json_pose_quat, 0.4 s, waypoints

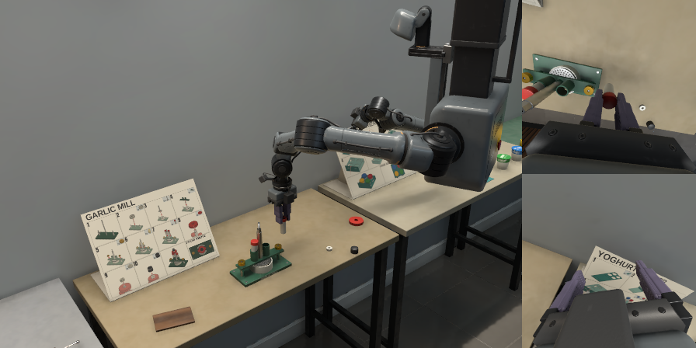R 514 -338 1140, 71 -40 -58, -3 -84 54, 94. L 541 216 971, 1 0 -100, -37 -93 0, 25. Base. Camera -252 1641 1919, 47 -77 -43, -86 -51 -4
{"right": {"position": [0.514, -0.338, 1.140], "rotation": [0.266, 0.885, 0.093, 0.371], "gripper": 0.094}, "left": {"position": [0.541, 0.216, 0.971], "rotation": [0.000, -0.982, 0.188, -0.003], "gripper": 0.025}, "base": [0.000, 0.000, 0.000]}

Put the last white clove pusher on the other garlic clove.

{"right": {"position": [0.514, -0.337, 1.140]}, "left": {"position": [0.546, 0.268, 0.997], "rotation": [-0.002, -0.868, 0.497, 0.001], "gripper": 0.000}}
